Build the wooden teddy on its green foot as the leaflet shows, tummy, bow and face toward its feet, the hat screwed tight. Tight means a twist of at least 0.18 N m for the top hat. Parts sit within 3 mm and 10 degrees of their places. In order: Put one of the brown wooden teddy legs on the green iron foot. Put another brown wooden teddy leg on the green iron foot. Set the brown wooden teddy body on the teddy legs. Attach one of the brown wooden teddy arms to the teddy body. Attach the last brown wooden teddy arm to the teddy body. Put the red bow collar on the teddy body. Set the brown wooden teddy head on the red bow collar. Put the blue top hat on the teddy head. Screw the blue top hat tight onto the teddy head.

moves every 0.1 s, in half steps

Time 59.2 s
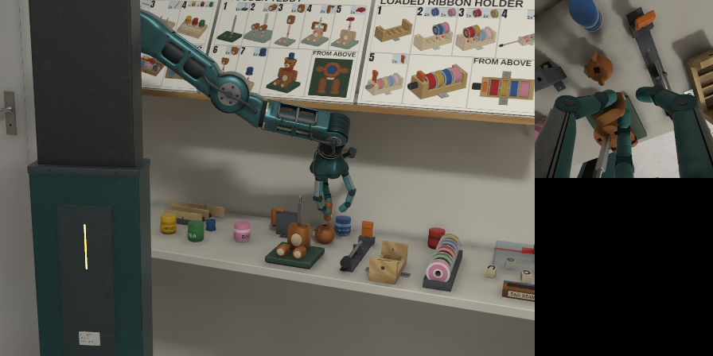C514 R544627691513598514524511403027t500480652i523513652m484510654e478553668

R460518433508510491500
R455522451511512495500
R465526472507508500500
R482526491503502502500
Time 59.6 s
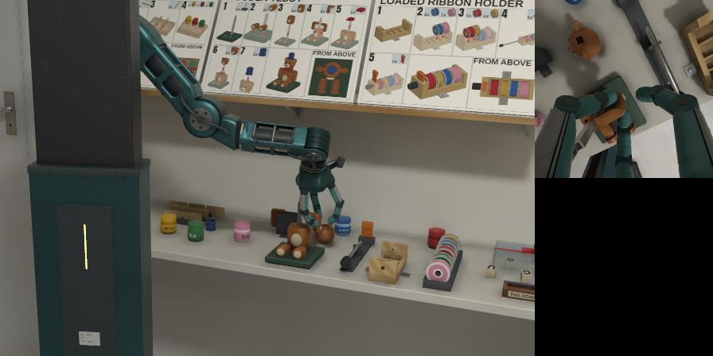C514 R537631680518597519518516403027t500480652i523513652m484510654e466565662

R494518498501500503500
hold
R500500500
hold
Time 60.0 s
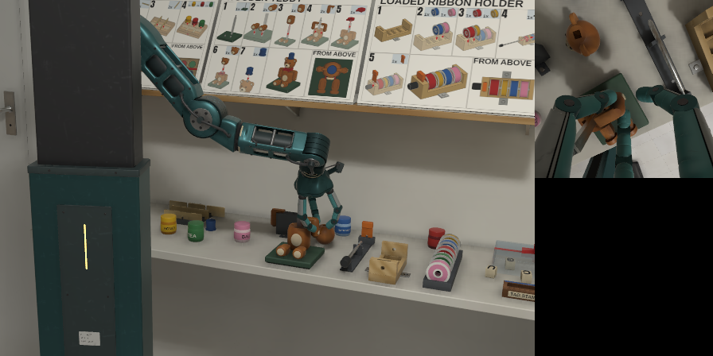C514 R536634679516597520517517403027t500480652i523513652m484510654e466565661

hold
R501502503491500503500
R501504506480500508500
R502506504483500508500
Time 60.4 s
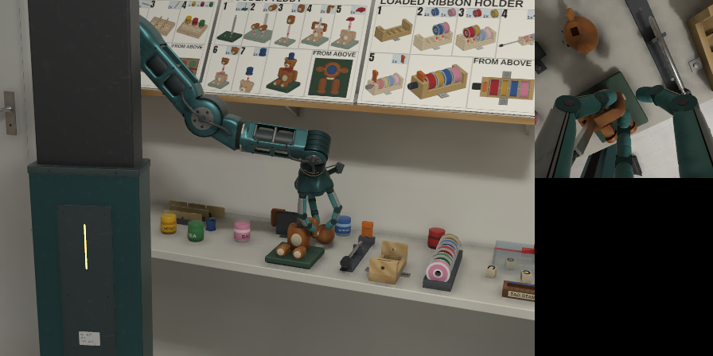C514 R535634679515598515517513402027t500480652i523513652m484510654e467564663

R500510500
R498512499
R498512499
R500510500
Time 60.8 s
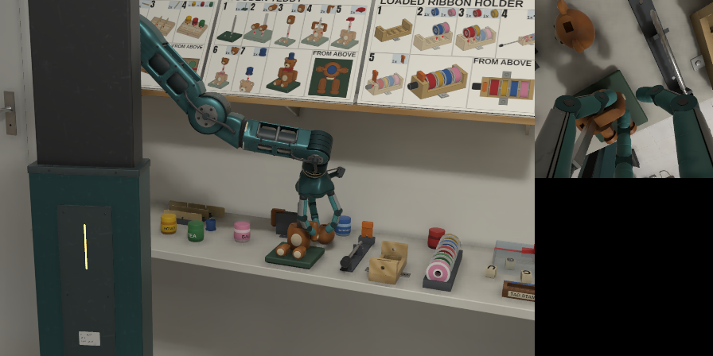C514 R535637679512599510517508402027t500480652i523513652m484510654e468563664

R500510500
R500508500
hold
hold
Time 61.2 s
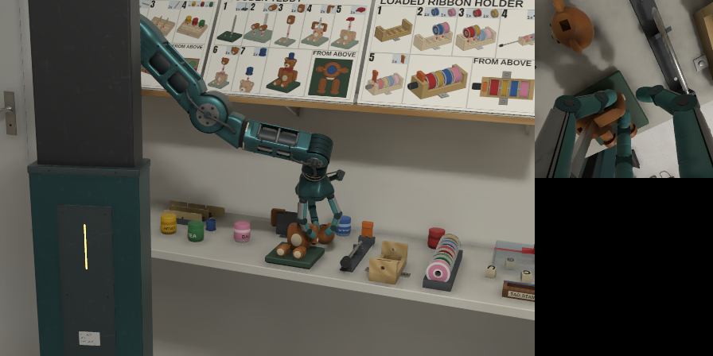C514 R535638679512599510517508402027t500480652i523513652m484510654e469562664

Rt500500501m503498499
Rm501499499
Rt500500499m499500500
Rt500500499i501501500
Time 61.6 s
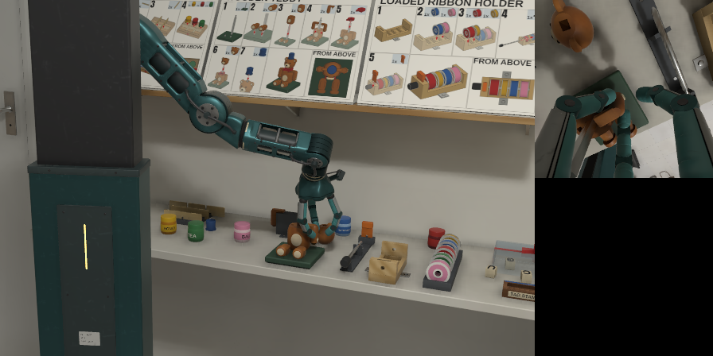C514 R535638679512599510517508402028t500479653i523513652m483510654e469562664

Rt500499499i502501500m499501500
Rt500498500i503502500m498501500
Rt500497500i504502500m497502500
Rt500494500i504502500m492504499
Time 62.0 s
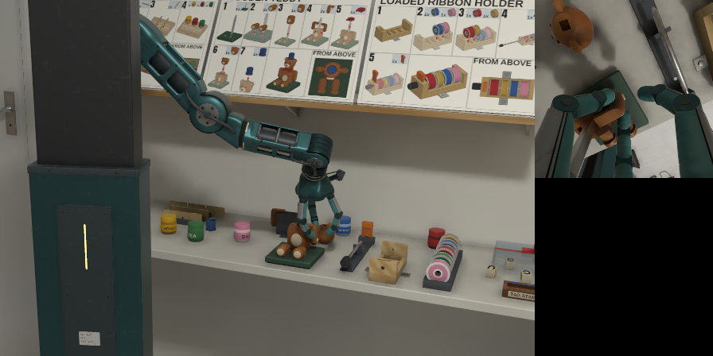C514 R535638679512599510517508402033t500477652i526515652m481511654e469562664

Ri502501500
Ri499500500m496503499
Ri498499500
R500488500i497498500
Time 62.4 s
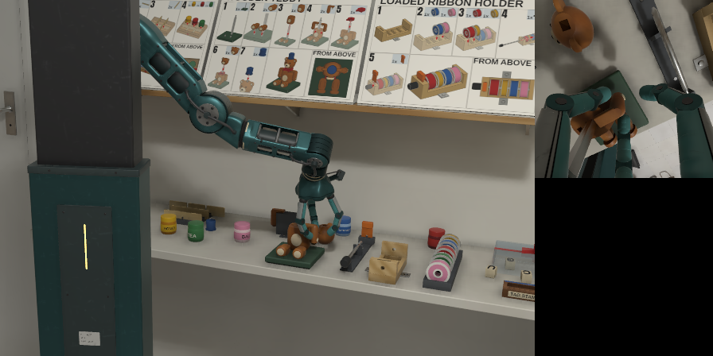C514 R535638679512599510517508402042t500472652i527515652m475514653e469562664

R500470500
R499460502498496496500
R499462504493490493500
R502466508485478483500
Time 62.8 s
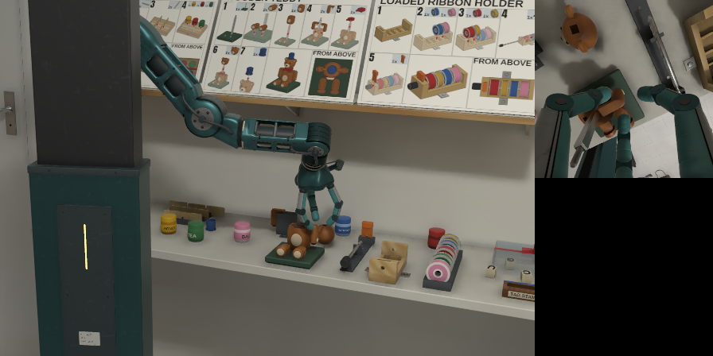C514 R536631680515599508520505402040t500472652i525514652m475514653e466565665

R503472514476464475500
R502478518472454467500
R505482522468448462500
R503486524463444459500
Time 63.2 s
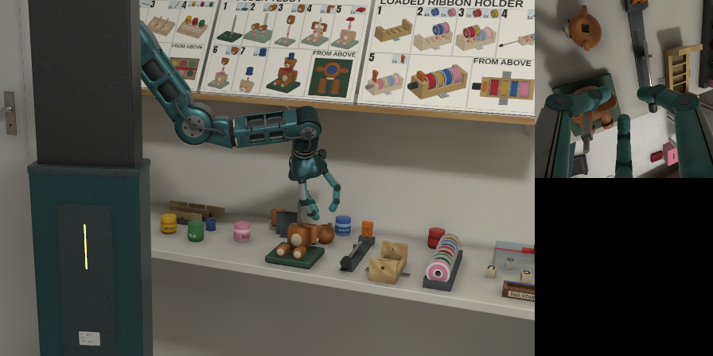C514 R537626683537593496548477415040t500472652i525514652m475514653e458571670

R501488524460442459500
R498492525461442460500
R495494526460444462500
R493496529458444463500
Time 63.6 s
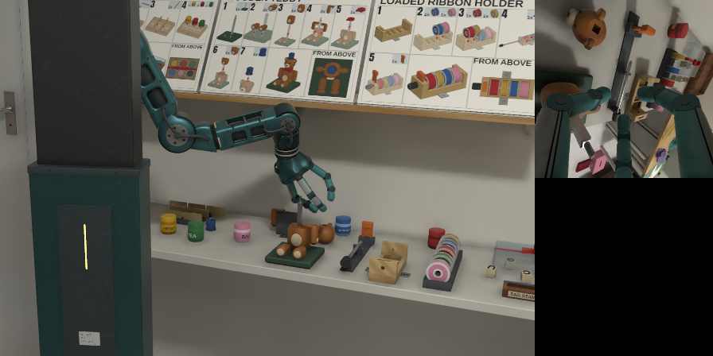C514 R538623688566575494565440453040t500472652i525514652m475514653e446577675

R489498531455444463500
R485500533453446466500
R481504536449446469500
R475508538447450475500
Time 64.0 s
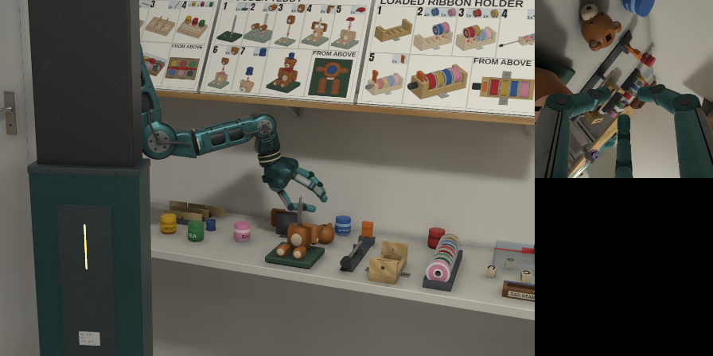C514 R535623696584555502555416505040t500472652i525514652m475514653e433582677

R470510542444454483500
R468508546443458489500
R465508549441462495500
R462504554438464503500
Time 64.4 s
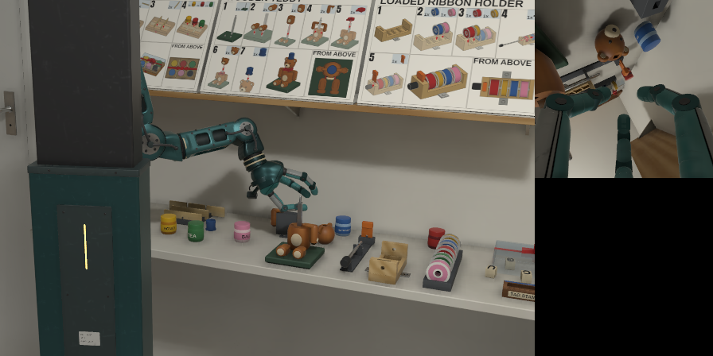C514 R528625706587549508537426556040t500472652i525514652m475514653e427583679

R458500561434466509500
R451500564432464515500
R445502565434462521500
R445506562440462523500
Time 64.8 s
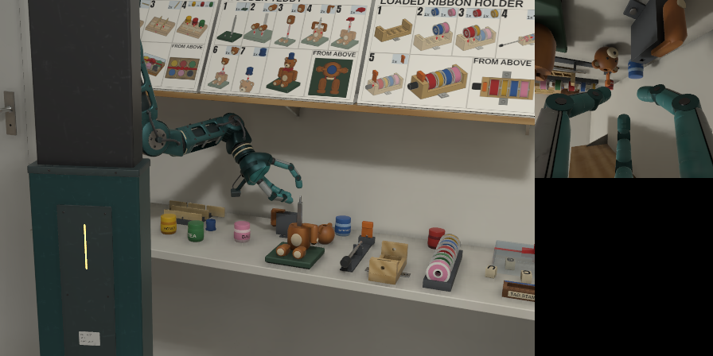C514 R517625719579562504521467592040t500472652i525514652m475514653e428582687

R445510557449460524500
R455514547459462526500
R468518534471468529500
R484522521481480528500
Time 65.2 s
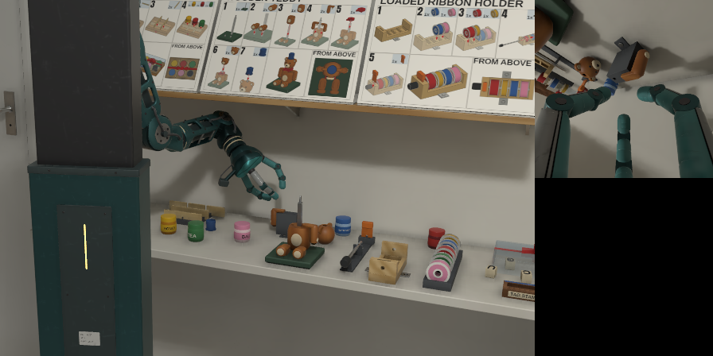C514 R507628729565576502498500600040t500472652i525514652m475514653e429580694

R495522511492490523500
R499514504497496515500
hold
hold
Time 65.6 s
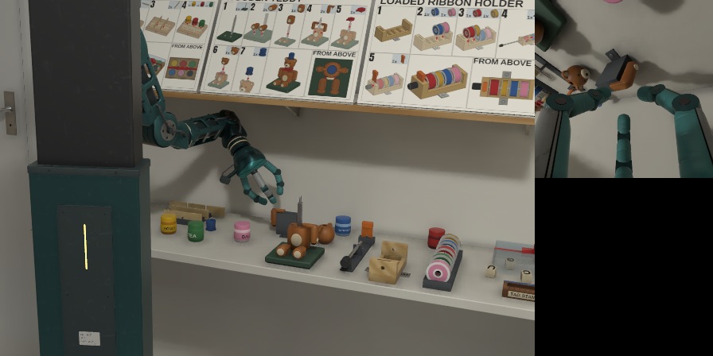C514 R506632731555584501492503600040t500472652i525514652m475514653e432579696

R500502500
R500518500500500500500
R500536500
R498546499
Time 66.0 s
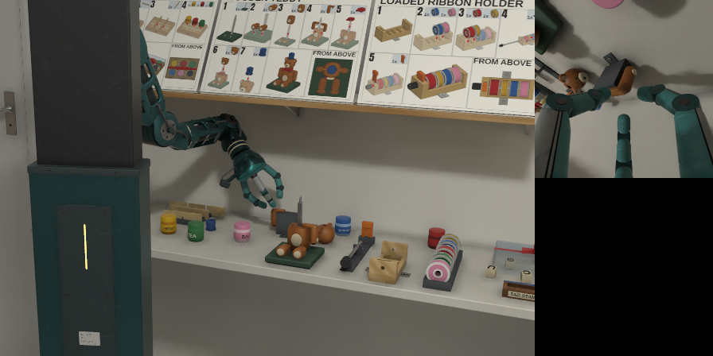C514 R506634731555584501492503600040t500472652i525514652m475514653e432578697

R500546500
R500538500
R498526499
R498514499
